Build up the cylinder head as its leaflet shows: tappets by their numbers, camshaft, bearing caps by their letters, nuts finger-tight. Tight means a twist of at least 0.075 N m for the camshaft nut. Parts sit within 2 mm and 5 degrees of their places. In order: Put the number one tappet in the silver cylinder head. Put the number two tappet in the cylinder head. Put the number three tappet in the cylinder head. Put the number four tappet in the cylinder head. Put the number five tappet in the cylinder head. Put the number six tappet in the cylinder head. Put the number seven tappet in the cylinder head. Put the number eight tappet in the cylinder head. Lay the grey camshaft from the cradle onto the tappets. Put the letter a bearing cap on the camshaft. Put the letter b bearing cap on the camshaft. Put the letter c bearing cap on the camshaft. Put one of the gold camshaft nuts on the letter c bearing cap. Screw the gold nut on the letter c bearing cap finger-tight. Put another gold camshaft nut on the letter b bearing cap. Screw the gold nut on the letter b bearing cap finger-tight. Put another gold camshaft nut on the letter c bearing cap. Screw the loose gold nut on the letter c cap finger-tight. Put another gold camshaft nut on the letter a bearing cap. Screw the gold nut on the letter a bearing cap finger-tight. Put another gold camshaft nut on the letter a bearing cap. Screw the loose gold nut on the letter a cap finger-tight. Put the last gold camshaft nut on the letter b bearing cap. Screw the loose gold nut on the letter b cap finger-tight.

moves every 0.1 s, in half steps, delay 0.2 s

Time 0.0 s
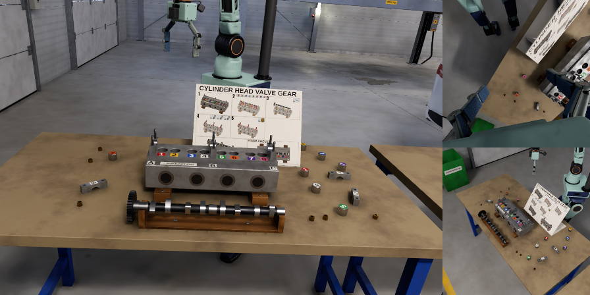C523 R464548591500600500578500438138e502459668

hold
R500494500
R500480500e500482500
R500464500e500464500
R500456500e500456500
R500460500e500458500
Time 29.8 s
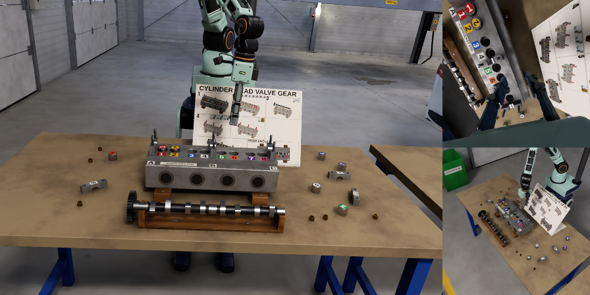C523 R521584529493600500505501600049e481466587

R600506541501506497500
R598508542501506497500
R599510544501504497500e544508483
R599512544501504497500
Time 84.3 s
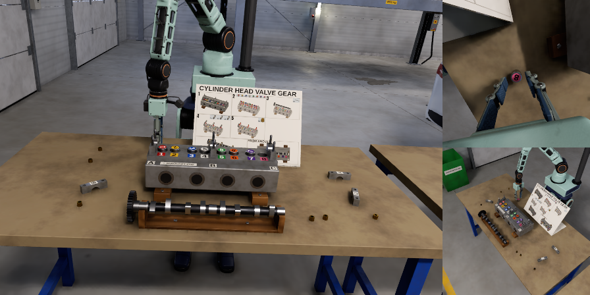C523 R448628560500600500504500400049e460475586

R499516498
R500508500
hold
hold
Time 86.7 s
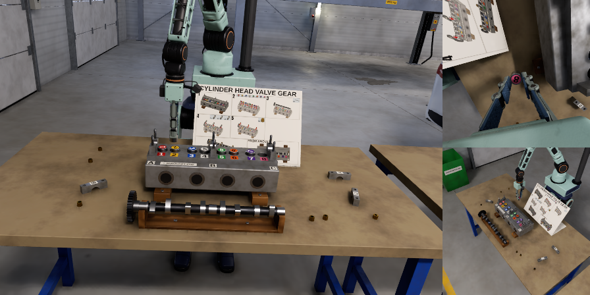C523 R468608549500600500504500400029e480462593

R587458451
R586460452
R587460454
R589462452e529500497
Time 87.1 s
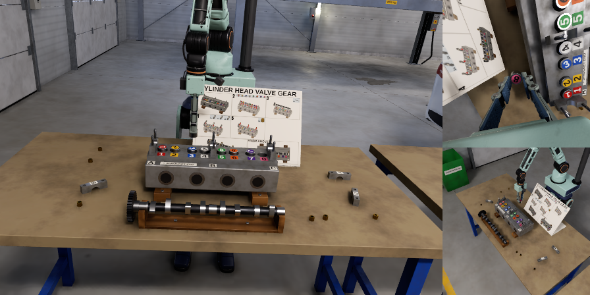C523 R486598539500600500504500400029e491460594

R590462451
R590464451
R592466450
R592470450
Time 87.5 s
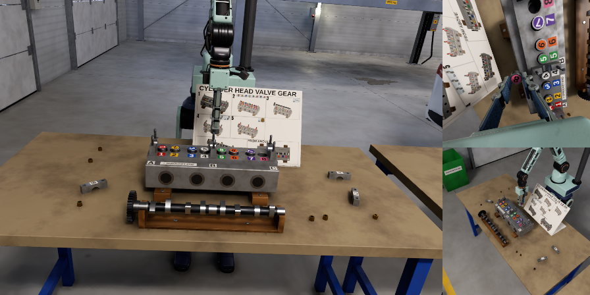C523 R508589528500600500504500400029e498460593

R592476450
R590488451
R582512454
R574536460
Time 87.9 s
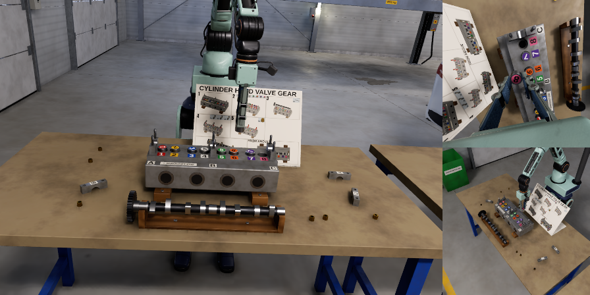C523 R526584519500600500504500400029e506465587

R550556474
R521560488
R503550498e500522478
R497534499e496514486
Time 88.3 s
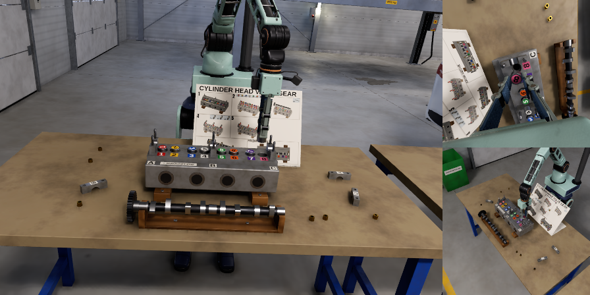C523 R539594512500600500504500400029e513473578

R498518501e497506492
hold
hold
hold
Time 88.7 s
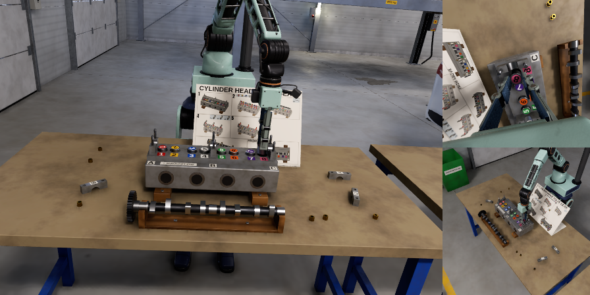C523 R539599512501600500504500400029e512475576

hold
R502500499
R504504499
R506508501
R504510499
R501510502
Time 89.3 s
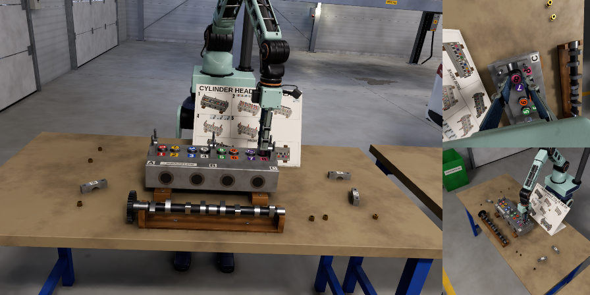C523 R540599512501600500504500400029e513476576

R500510500
R500512500
R500512500
R500510500
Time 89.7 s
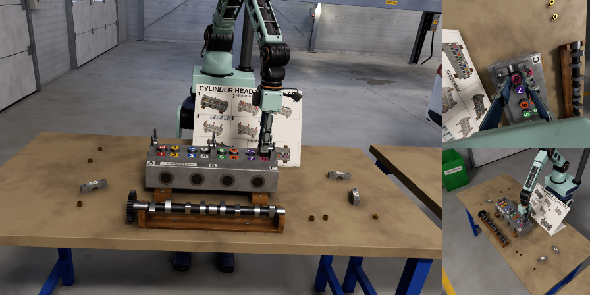C523 R540602512500600500504500400029e513477575

R500510500
R500510500
R500510500
hold
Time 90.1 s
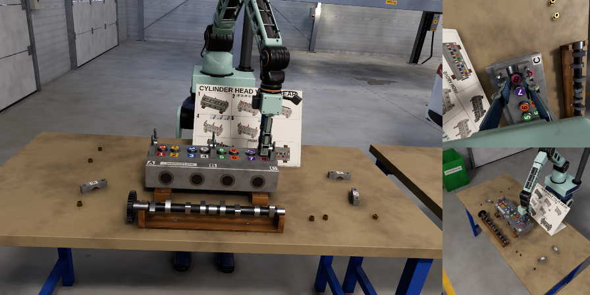C523 R540604512500600500504500400029e514478574

hold
R500502500500500500512
R500500500
R500498500
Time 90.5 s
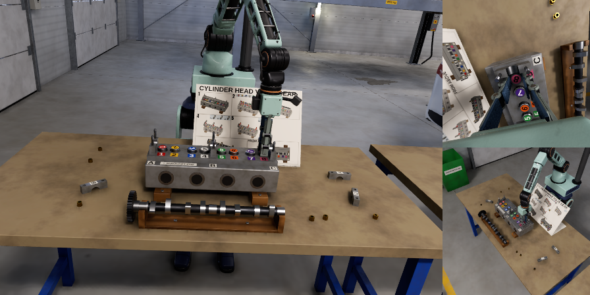C523 R540604512501600500504500400030e514478574

hold
hold
hold
hold
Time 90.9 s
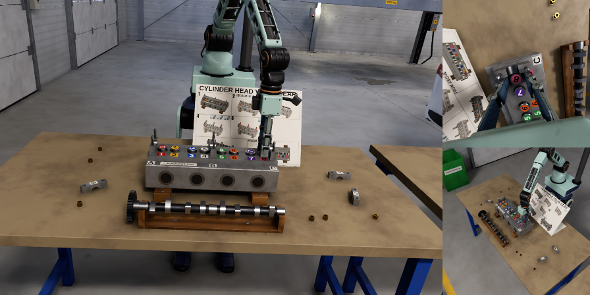C523 R540604512501600500504500400042e514478574

hold
R500478500
R500454500
R500430500
R498418497500500500513
R482422481497500499500
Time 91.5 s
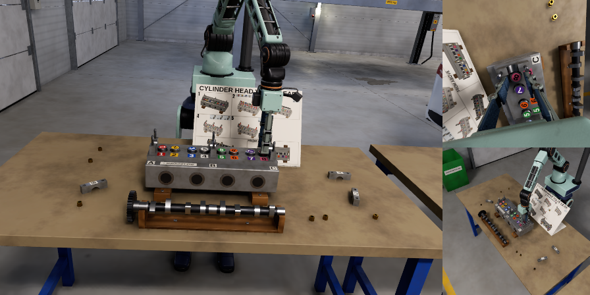C523 R540598512501600500504500400042e513474578

R461434464494500499500
R442462445493500500500
R428486433491500501500
R426510429491500501500
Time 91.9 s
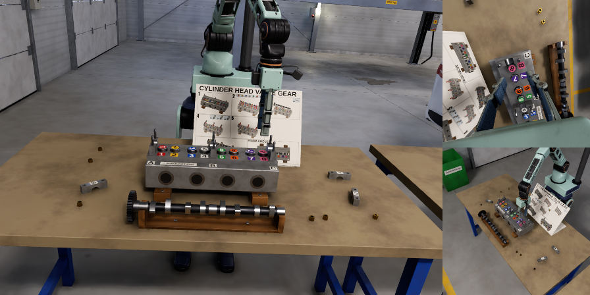C523 R535582507501600496504496400055e509470581

R426522429491500501500
R429532430490500499500e464538461
R430536429490500499500
R431538430490500499500
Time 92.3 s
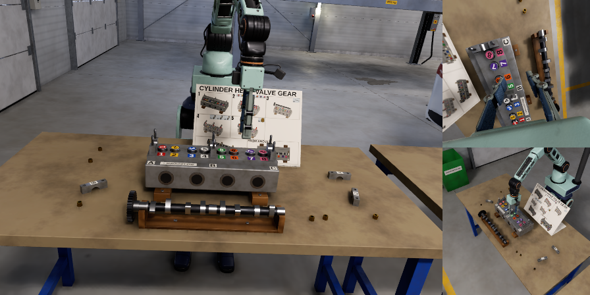C523 R519584491500600490504490401055e502477574

R434540431490500499500
R435544433490502499500
R436548434490502499500
R438554436490500499500
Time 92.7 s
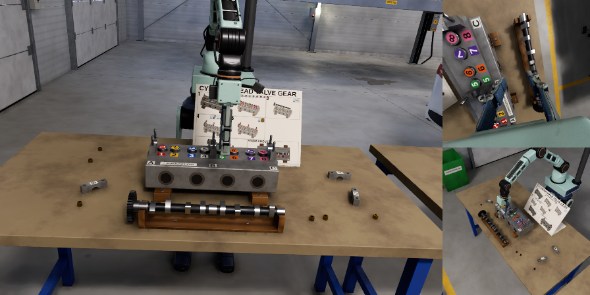C523 R504593476501599484504484401055e495488565

R443562440488500501500
R459568453488500501500
R470568467491500501500
R486552483
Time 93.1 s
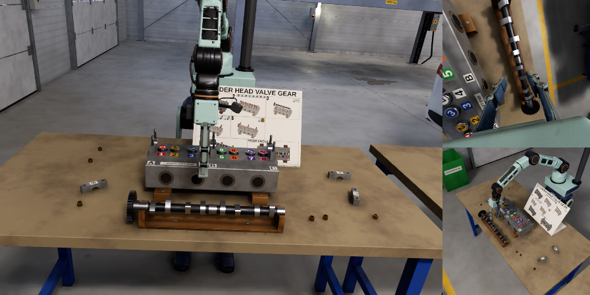C523 R491605462501597478503478403055e490503558

R497536495
R500516500
R501506502
hold
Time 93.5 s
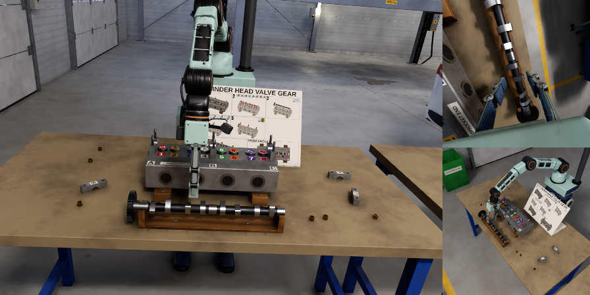C523 R489616459501597475503475403055e489509555

hold
hold
hold
hold
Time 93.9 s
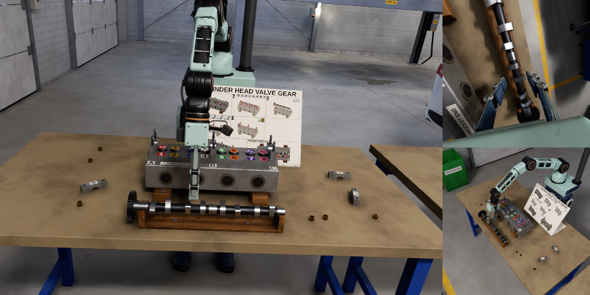C523 R489616459501597475503475403055e489509555

R507508496
R512518492
R509530492
R503534491
R502534492
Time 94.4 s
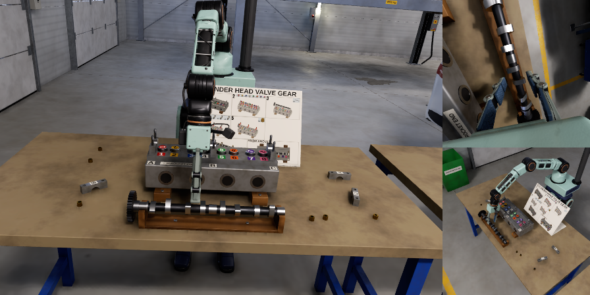C523 R490619458501597475504475403055e490512554

R502530492
R500522493
R499514496
hold
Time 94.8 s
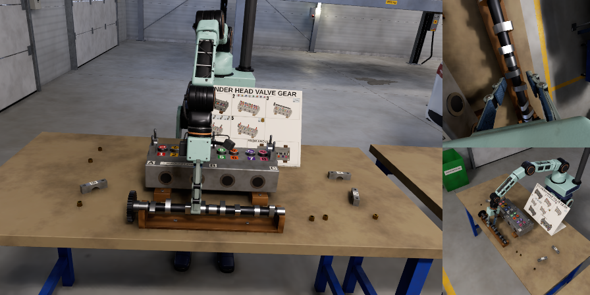C523 R490626456501597475503475403055e490519553

hold
R500500500500500500460
R500500500500500500460
R500500500500500500460
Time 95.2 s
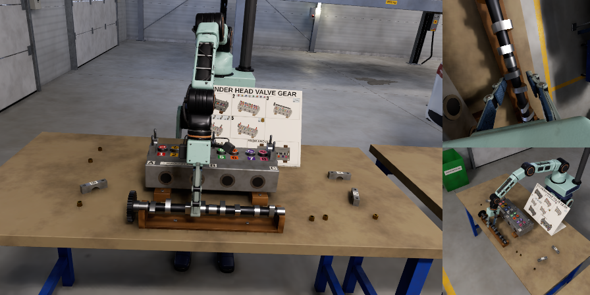C523 R490626456501597475503475403054e491520552

R500500500500500500460
R500500500500500500464
hold
hold
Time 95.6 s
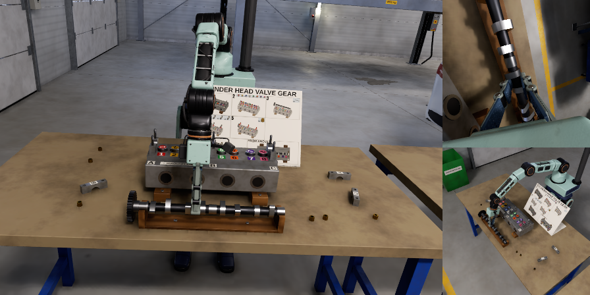C523 R490626456501597475503475403022e491520552

hold
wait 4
R500486500
R500470500
R500438500
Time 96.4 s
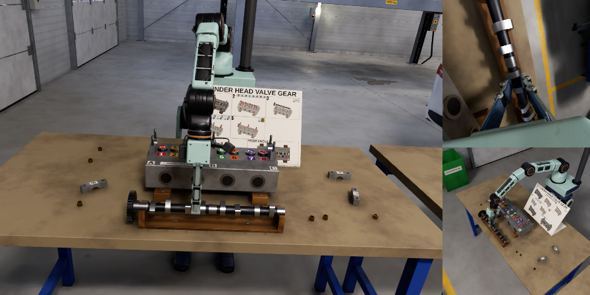C523 R490626456501597475503475403021e491519552

R499402498
R499382503e493424522
R500376517
R499390537
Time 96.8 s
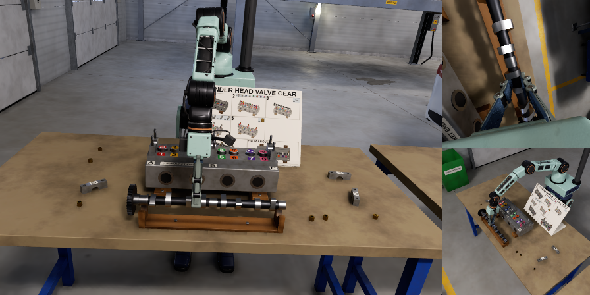C523 R490615457501597476504476403021e490510555

R496402555
R496418573
R497422574
R498426579
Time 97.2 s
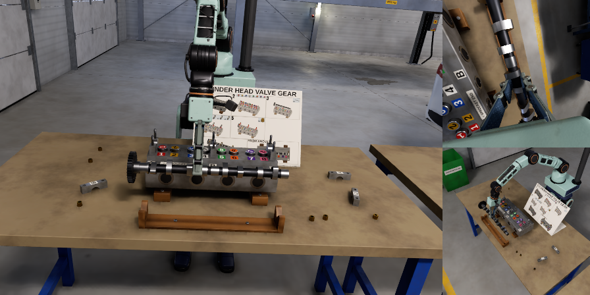C523 R490596466501597475504475403021e489489565

R497430582
R498436586
R495442590
R497456592e495442571
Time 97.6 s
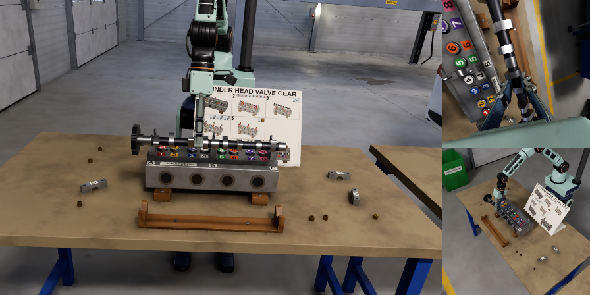C523 R489584482501597475504475403021e489471579

R499472595
R499502588
R499530573
R498554547
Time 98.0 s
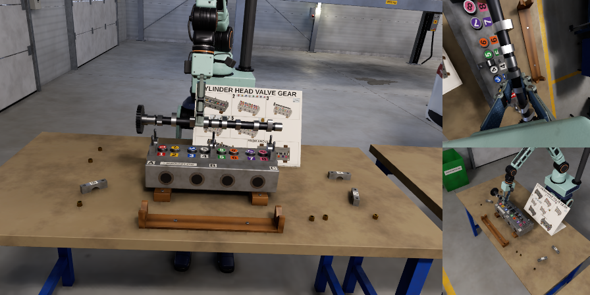C523 R489579502501597475504475403021e488461593

R499562520
R502548503
R501530502
R499506503497500499500
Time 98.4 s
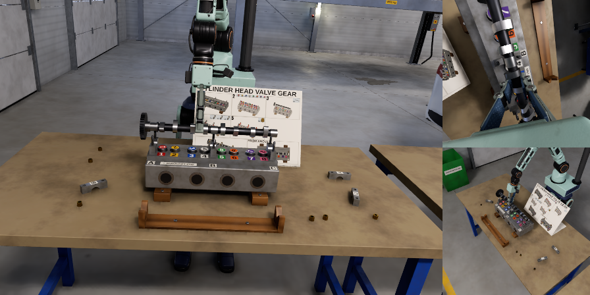C523 R488594510501597476504476403021e488463589

hold
hold
hold
hold
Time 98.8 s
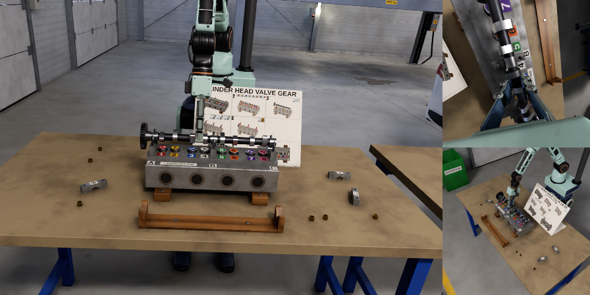C523 R488596510501597475504475403021e488464588

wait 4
R501486504
hold
R501486504
hold
hold
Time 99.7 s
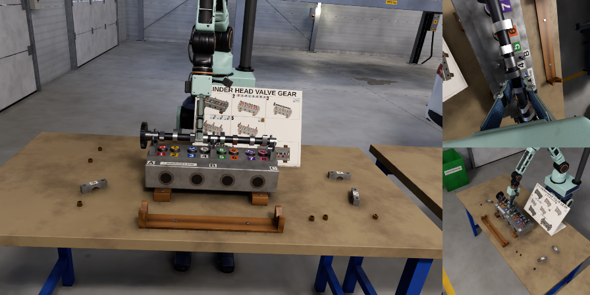C523 R488596510501597475504475403021e488464588

R499490503
R499496503
R501500504
R502500503
R502498503
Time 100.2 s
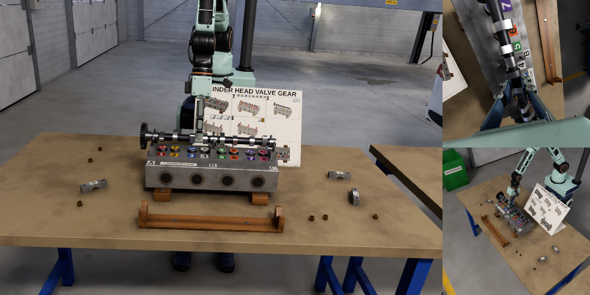C523 R488598510501597475504475403021e488465587

R499498503
R499498503
R499498503
R501498502
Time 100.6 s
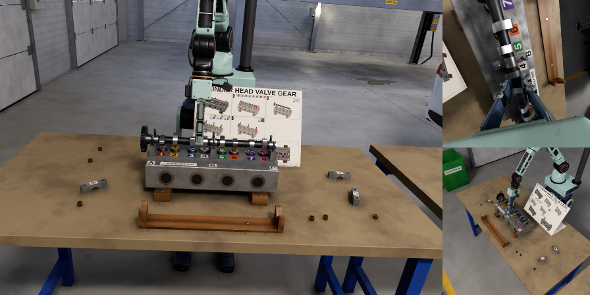C523 R488600510501597475504475403021e488466586

R501496502
R499492503
R496490505
hold
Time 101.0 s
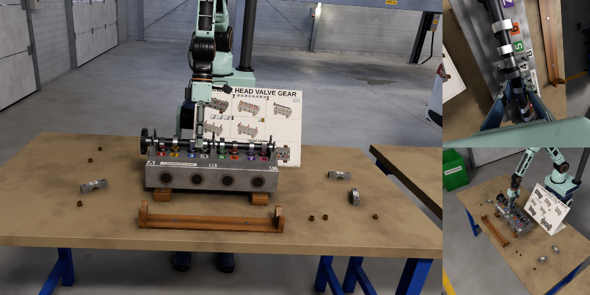C523 R488601510501597475504475403021e488467585

hold
hold
R499498503500500500534
hold
R501496502
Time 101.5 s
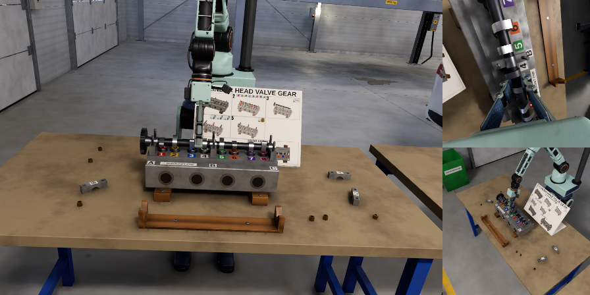C523 R488601510501597474504474403021e487467585

hold
R501502502
hold
hold
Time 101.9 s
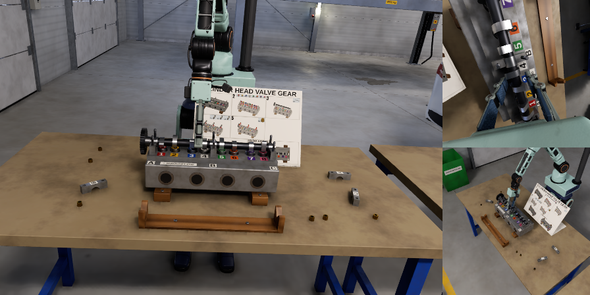C523 R488601510501597474504474403056e488466585

hold
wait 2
R500502500
hold
hold
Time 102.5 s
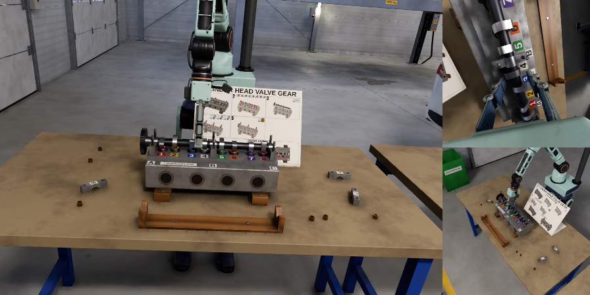C523 R488601510501597474504474403056e488467585

R500500500
hold
R500496500
R500476507
R501452512
R504434514500496500500
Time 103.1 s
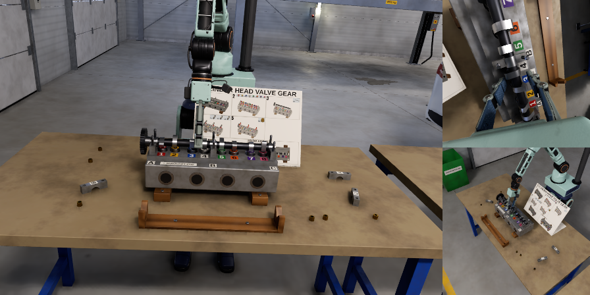C523 R488599511501597475504474403056e488465586

R515430512503492501540
R544436511504482499540
R575446512504472499540
R597468515506468501531e518490517
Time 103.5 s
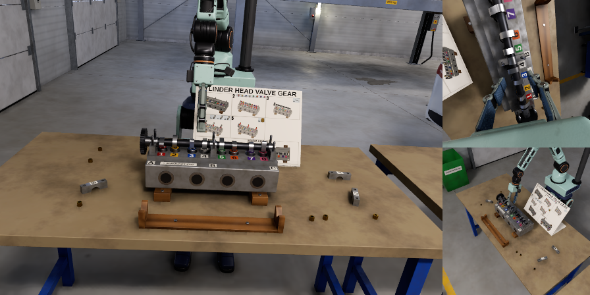C523 R493585513503597476511475404067e489459596

R608492517507468503500e521500498
R609508516506468501500
R608518517506466501500
R609524518506466501500
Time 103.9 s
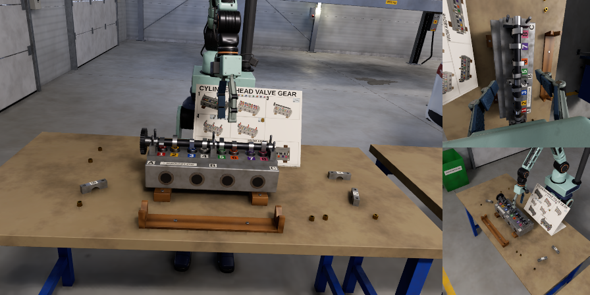C523 R515582517507598481534479408098e494458597

R610528520506466501500
R606530518504468502500
R607532519504466502500
R604534519504466502500
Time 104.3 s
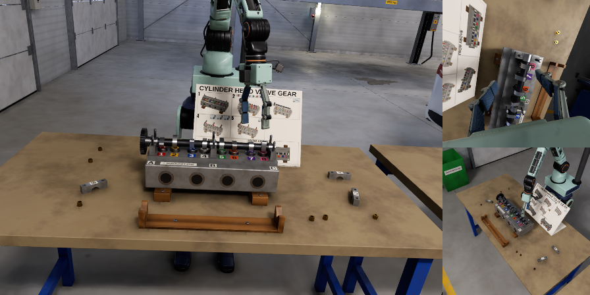C523 R538587521509599486556484419098e502462591

R603534520504466502500
R604536522504466502500
R604538522502468503500e548540463
R603540520503468505500e551544465
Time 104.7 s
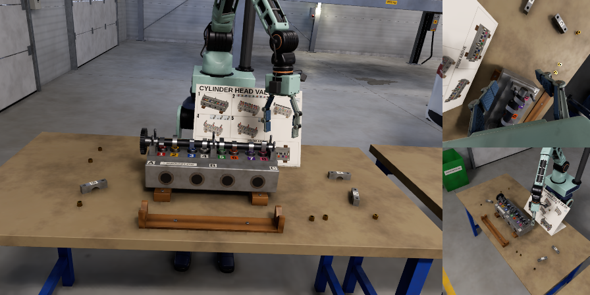C523 R561595526509599492576488436098e512468584

R600540520502468503500
R599540522502466503500
R599542522502466503500
R599544522502466503500
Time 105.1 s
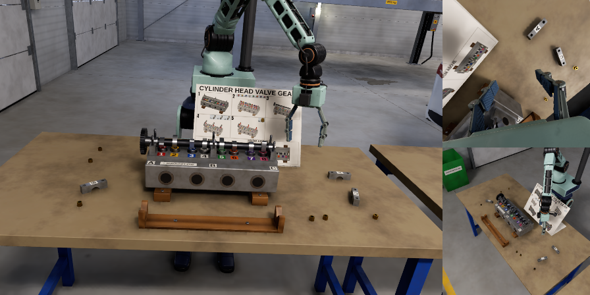C523 R583604531507600496589492456098e525479577

R599548522501466504500
R595550523501468504500
R592554522501468504500
R580560519499470503500
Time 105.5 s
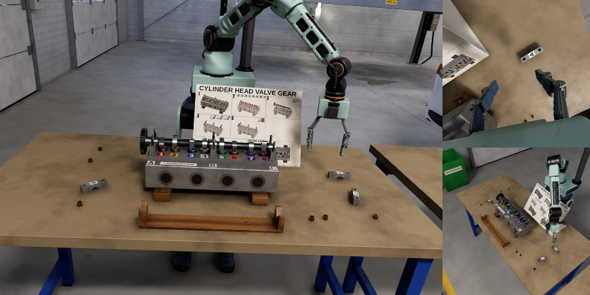C523 R604614536503600500598497480098e540493574

R563564515499472503500
R534552508498482501500
R512538504498492501500e508532494
R502518499499498498500e498514494
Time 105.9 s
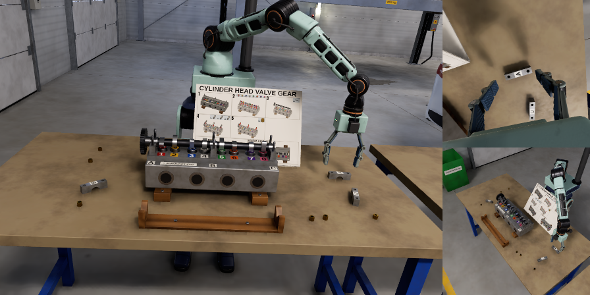C523 R617627539500600500600500499098e552509574

R499506498
hold
hold
hold
